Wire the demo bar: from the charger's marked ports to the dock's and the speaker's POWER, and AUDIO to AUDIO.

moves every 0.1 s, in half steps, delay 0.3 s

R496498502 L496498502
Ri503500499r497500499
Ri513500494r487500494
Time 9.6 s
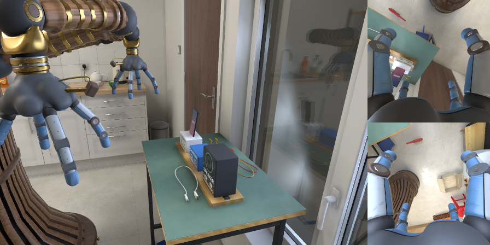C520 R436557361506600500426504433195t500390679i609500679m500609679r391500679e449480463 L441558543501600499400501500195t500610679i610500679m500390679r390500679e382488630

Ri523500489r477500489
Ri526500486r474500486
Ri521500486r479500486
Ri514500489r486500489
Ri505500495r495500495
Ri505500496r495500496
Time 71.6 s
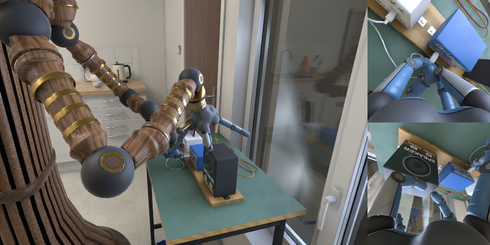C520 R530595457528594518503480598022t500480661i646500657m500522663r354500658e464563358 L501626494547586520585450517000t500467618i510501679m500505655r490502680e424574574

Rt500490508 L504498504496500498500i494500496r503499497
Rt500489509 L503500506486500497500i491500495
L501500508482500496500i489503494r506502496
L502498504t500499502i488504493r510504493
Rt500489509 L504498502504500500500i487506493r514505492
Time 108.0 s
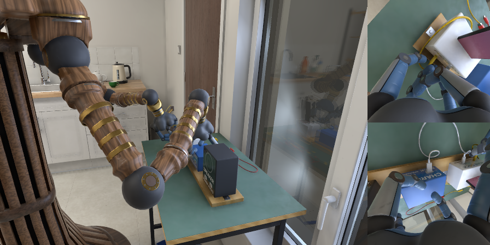C520 R520616493502592539555467576025t500478662i646500657m500523662r355500658e478587377 L492627541543590512586456524000t500468617i523501679m500506654r480503678e385580601

Lr498499501
hold
hold
Lt500499502i500499500
hold
hold
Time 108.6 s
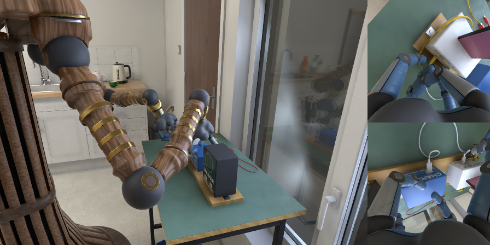C520 R520616493502592539555467576025t500478662i646500657m500523662r355500658e478587377 L492627541543590512586456524000t500467617i523500679m500506655r479500678e385580601

Lt500499503
Lt500498504
Lt500498505
hold
R498512499t500496506m500496501 L496496499
R502502501t500501503 L490486497
R515486511501494496500t500503501m500496500 L482470497t500499502
R537464528501484490500t500501499i500500501m500496497 L469452499m500510492e493494508
R547454539497470482500t500507495i497500503m500489493r505500504 L453438509494490498500e479502508
R544458542495456474500t500501500i500500501m500500501r499500499 L437428516485474495500t500499503e458516506
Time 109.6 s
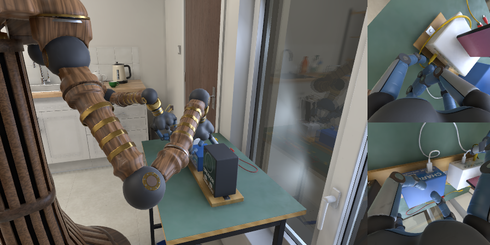C520 R521615493502592539555467577021t500479663i646500657m500520663r355500658e478587378 L491625540543590512586456524000t500467618i523500679m500505655r479500679e385580601

R538468539493450469500m500503502 L432430523476468491500t500499504e437514516
R534474533492452470500t500498502 L439444528467472484500t500498505e407498537
R530480532492456472500i501500499r499500499 L446456532463476478500e387484549
R528484532489458474500 L452462535458478479500e374476551
R527484533487458473500 L457464539456480480500e365470545
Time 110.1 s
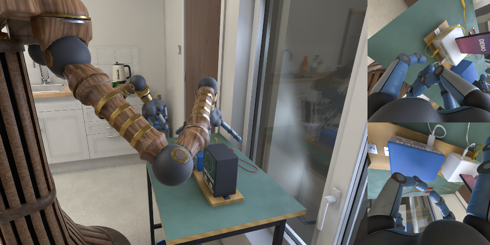C520 R533606503507593536517464592015t500482662i645500658m500517662r355500658e496574383 L477608543547588507578455544000t500467617i523500679m500506655r478500679e376582604

R529484534487458475500 L465462548456486480500t500499502m500510492e360456541
R531486537487456475500 L474456559454492480500e354438539
R530488538487454475500 L482452566455496478500e361442523
R531488543485450474500 L488446565465502479500t500499503e391456509
R532488547482446476500 L493446556476508482500t500499504e427466505
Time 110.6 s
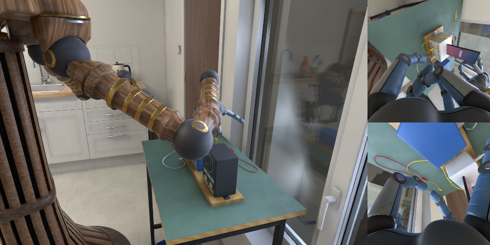C520 R542602512516594530471476592017t500482662i646500657m500518662r354500657e509559391 L467597553564576485559464572000t500467617i523500679m500505655r478500679e341575616

R532490552484442478500 L495458538489506488500e460474507
R532494554484442478500 L494476521495502494500t500499505m500510492
R528498552486442479500 L494490505
R523498555487442481500e522458557 L498496501
R519504556486442483500e519460554 Lt500499502
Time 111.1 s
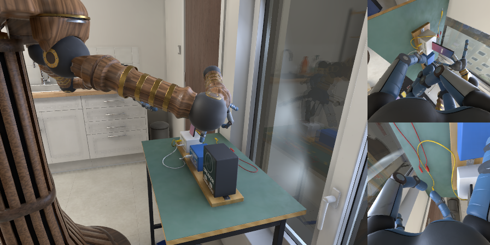C520 R551599525522594525425500566017t500482662i646500657m500518662r354500657e520544403 L464584566573561468556473578000t500467617i523500679m500506655r478500679e317563619

R514506557487440481500
R508512557487440481500
R503516559487442481500 Lt500499503
R494524567486444479500 Lt500498504
R483536576487450479500 Lm500510492
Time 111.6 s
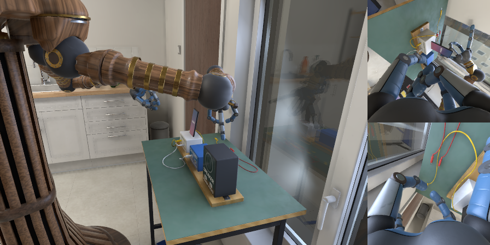C520 R557601541524594525403521514017t500482662i646500657m500518662r354500657e526533418 L464583566573560468556473578000t500468617i523500679m500506655r478500679e315562620

R469552582491472481500e494512588 Lt500498505
R457564579496494484500e488522593
R452566567500502487500e484534581
R458560550499504491500 Lt500499502m500510491
R475546528 Lm500510491
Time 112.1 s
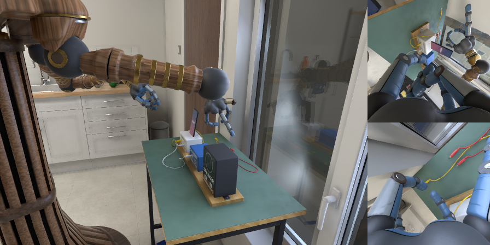C520 R554611561530592525411536473017t500482662i646500657m500518662r354500657e526531438 L464583566573560468556473578000t500467617i523500679m500506655r478500679e315562620

R488530513
R495514503 Lt500499503
R497504497502500499500 Lt500499504
hold
R499498498 Lt500498505
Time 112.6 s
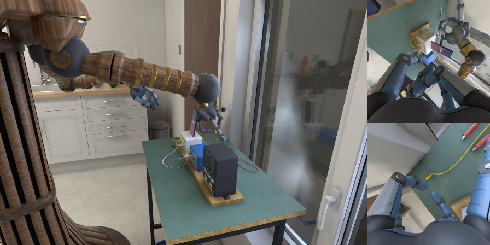C520 R547623571535591523412540474017t500482662i646500657m500518662r354500657e522537453 L464583566573560468556473578000t500467617i523500679m500506655r478500679e315562620

hold
Lt500499505
R502502501497500503500 Lt500499502
R505508504494500506500 Lm500510492
R510518507491500510500
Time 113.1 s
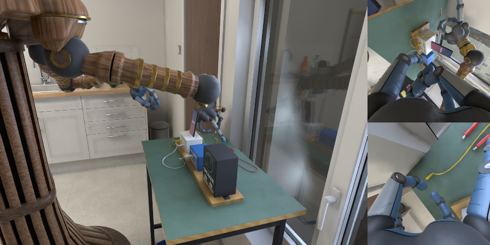C520 R547623571535591524413541474017t500482662i646500657m500518662r354500657e522538452 L464583566573560468556473578000t500467618i523500679m500505655r478500679e315562620

R512528510488500511500 Lt500499503
R515532511486502510500 Lt500499504
R518534510486502512500 Lt500499505
R516532509488500511500
R512530508491500510500 Lt500499505
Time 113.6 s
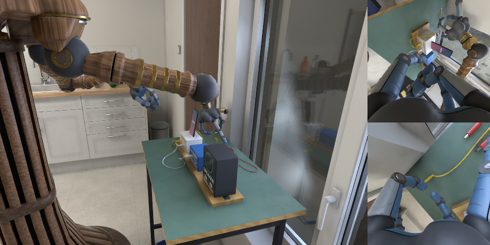C520 R549629573528595516410532471017t500482662i646500657m500518662r354500657e521539459 L464583566573560468556473578000t500467617i523500679m500506655r478500679e315562620

R509526505494502506500
R506522500 Lt500499502
R504518499
R502514499 L499498498
R502508499 Lt500499503
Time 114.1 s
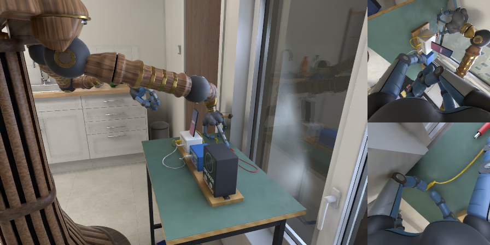C520 R553638575519598506407520470017t500482662i646500657m500518662r354500657e515542472 L464583566573560468556473578000t500467618i523500679m500506655r478500679e315562620

Rm500500501 Lt500499504
Rt500500501 Lt500498505
hold
hold
Rt500505500m500497501
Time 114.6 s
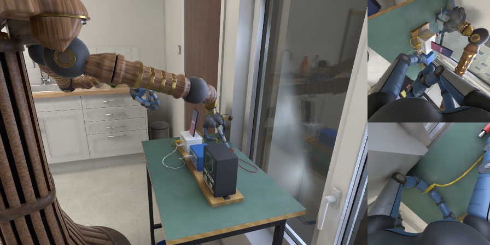C520 R553640575520598507407521470016t500482663i646500657m500517662r354500657e514543473 L464583566573560468556473578000t500467617i523500679m500506655r478500679e315562620

Lt500499502
Rt500505500m500496501 Lm500510492
Rt500505500m500496501
Rt500505500m500496501 Lt500499503
Rt500503500m500501501 Lt500499504
Rt500502497i498500501m500499498r502500502 Lt500499505
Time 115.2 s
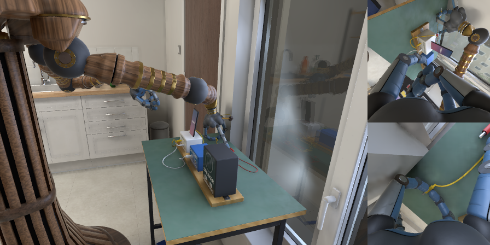C520 R554640575519598507407521470007t500487663i646500657m500513662r354500657e514544473 L464583566573560468556473578000t500467617i523500679m500505655r478500679e315562620

Rt500503496i493500506m500496496r507500506
Rt500502497i492500506r508500506 Lt500499505
Rt500503498i492500506m500496498r508500506
Ri492500506r508500506 Lt500499502
Ri492500505r508500505
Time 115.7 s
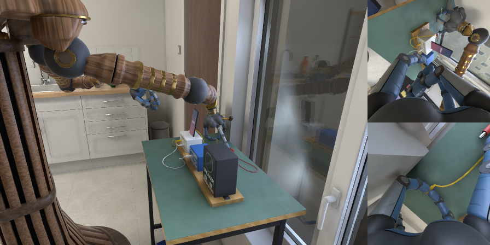C520 R554640575520598507407521470002t500490663i643500659m500512662r356500659e514544473 L464583566573560468556473578000t500467617i523500679m500506655r478500679e315562620

Ri492500505r508500505 Lt500499501m500506495
R496498499t500504497i492500505m500492495r508500505 Lt500499500m500504497
R496494499t500505497i493500505m500491494r507500504 L501500496t500499501
R496490499t500505496i493501505m500490493r507500504e503488505 L511504503t500499502
R497486497t500506496i492501505r508500504e503492503 L524508516t500499503m500504497
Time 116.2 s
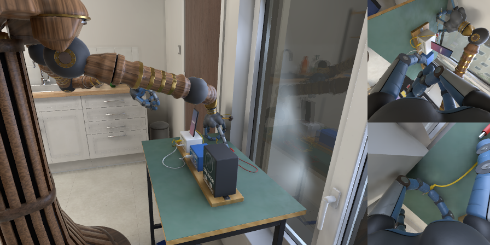C520 R554640575520598506407521470002t500490662i634500666m500512662r370500669e514543473 L464583566573560468556473578000t500467617i523500679m500506655r478500679e315562620

R497480497i492501505r507500504e503494497 L526514546t500499504
R495478494i491500505r506500503 L520518579t500499503m500504497
R492464491i491500504 L510520605t500501500m500504497
R489448488 L502520616t500500499
R486424483503498503500 L494512594501500498500
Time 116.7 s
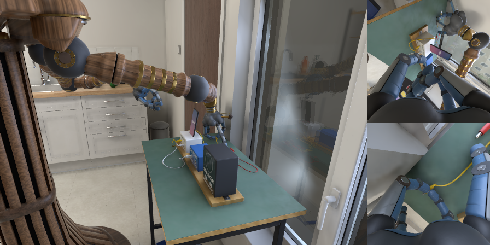C520 R553638575520598507407521470002t500490663i625500672m500512662r381500675e515541472 L468585571573560468557473578000t500467617i523500679m500505656r478500679e318561621

R482404476509498505500e529460446 L486504559t500499501m500504497
R481390467515496507500e532458428 L485494493502500499500t500499502
R480382463519496508500e529462419 L490482424
R482380463517498505500e523460423 L495478386502500499500t500499503
R481382465515500500500 L497478378t500499504
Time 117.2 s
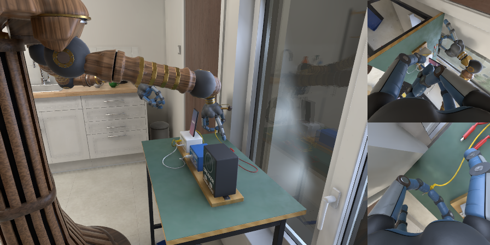C520 R550621572519598510407521470002t500490663i616500677m500512662r384500677e521534462 L468590597573559467557473578000t500467617i523500679m500505655r478500679e312557621

R478382470509502497500m500489492 L499484393t500499505
R473380477506504495500 L498486416t500499504m500504497
R459388490506516502500e505450489 L497490447500502500500t500501500m500504497
R441400503510536509500e503454505 L498494472
R424426516513550519500 L499498489
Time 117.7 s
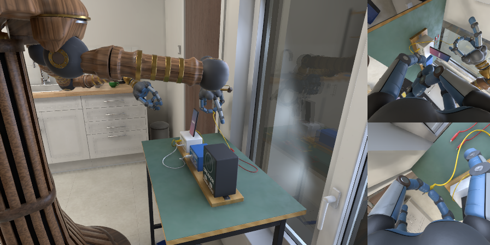C520 R545589563518595525407525472002t500490663i616500677m500512662r384500677e527522442 L467585571574559468556471577000t500467618i523500679m500504656r478500679e316561621

R411458531515554527500 Lt500499501m500504497
R408486541517554534500 Lm500504497
R409506539519552539500 Lt500499502
R413522532520546546500e490570512 Lt500499503
R416532522518542550500e488580498 Lt500499504
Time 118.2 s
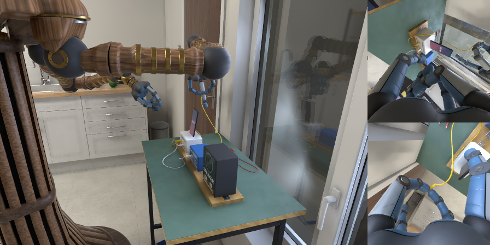C520 R528567565517594528401516507002t500490663i616500677m500511662r384500677e528515443 L467584564574559468557471577000t500468617i523500679m500505655r478500679e319563620

R422538510518540551500e484594483 Lt500499505
R426546496517536553500 Lt500499504
R430552483514534557500 Lt500501500m500504497
R434556469512534558500
R438556462507532552500e453614435
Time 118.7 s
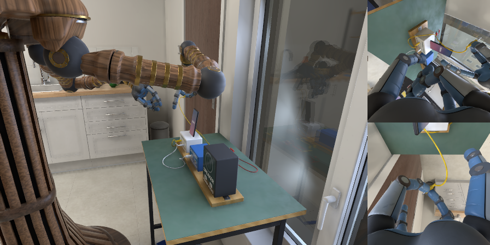C520 R504573573493591541417471548002t500490663i616500677m500511662r384500677e525534444 L467584564574559467557471577000t500467618i523500679m500504656r478500679e319563620

R440552457504526543500e452594439 Lt500499501m500504497
R449542461500516527500 Lm500504497
R464528472500506513500 Lt500499502
R481514486499500504500t500505497m500489491 Lt500499503
R494504494 Lt500499504
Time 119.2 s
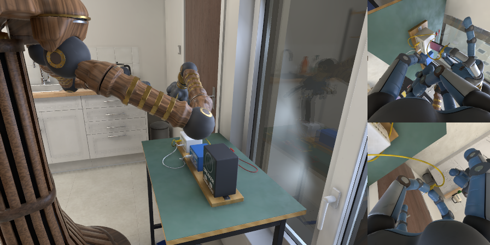C520 R486587566467577555459436565002t500490663i616500677m500511662r384500677e514564428 L467584564574559467557471577000t500468617i523500679m500505655r478500679e319563620

Lt500499505
Lt500499504
Lt500501500m500504497
Lt500501500
hold
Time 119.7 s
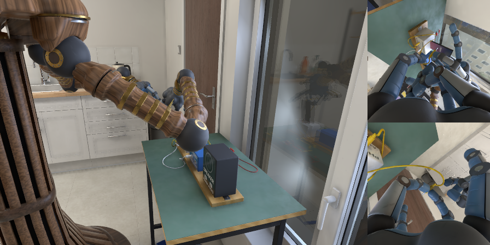C520 R481591562464575555464434566001t500490663i616500677m500511662r384500677e510570424 L467584564574559467557471577000t500467618i523500679m500504656r478500679e319563620

L497498497t500499501m500504497
Lm500504497
Lt500499502
Lt500499503
Lt500499504
L501500498t500499505m500510492
L504502495m500510492
L509506492t500499503
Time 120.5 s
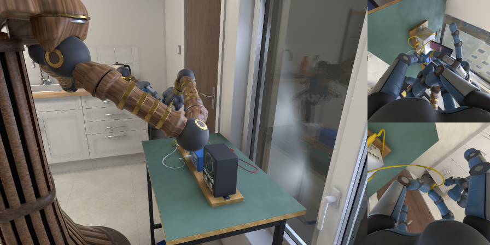C520 R481591562464575555464434566001t500490663i616500677m500511662r384500677e510570424 L467584564574559467557471577000t500467617i523500679m500505656r478500679e319563620

L516510490502498499500t500499502
L520514489
L519514487t500499503
L519514487501500498500t500499504
L516512488
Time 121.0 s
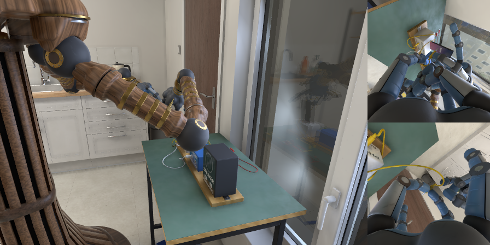C520 R481591562464575555464434566001t500490663i616500677m500511662r384500677e510570424 L470586562574559468557471577000t500467617i523500679m500505655r478500679e322564620

L513510491
Rm501488490 L510506495t500499505
L506504495
L503502497t500499502
hold
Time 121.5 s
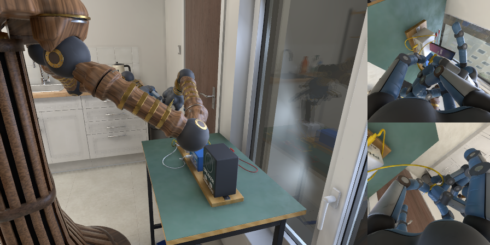C520 R481591562464575555464434566001t500490663i616500677m500511662r384500677e510570424 L475589560574559468556470577000t500467617i523500679m500505655r478500679e327568619

hold
Lt500499503m500510492
Lt500499504i492500500r508500500
hold
Li492500499r508500499
Lt500499505i492500499r508500499
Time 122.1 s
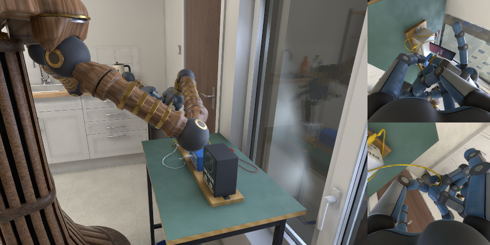C520 R481591562464575555464434566001t500490663i616500677m500511662r384500677e510570424 L476590559574559469556470577000t500467617i522500679m500506655r478500679e328569619

Li492500498r507500498
Lt500499502
Li493501497r503500499
Li490501496r505500498
Lt500499503i488501495r508500497
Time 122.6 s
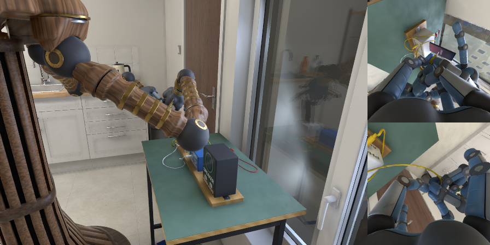C520 R481591562464575555464434566001t500490663i616500677m500511662r384500677e510570424 L476590559574559469556470577000t500467618i511500679m500506655r490500678e328569619

Lt500498504i487501494r510500496
Li486501492r512500494
Lt500498505i488501492r514501492
Li489501493
Rt500503498m500491493
Rt500501499m500497498
Rt500499500m500501500
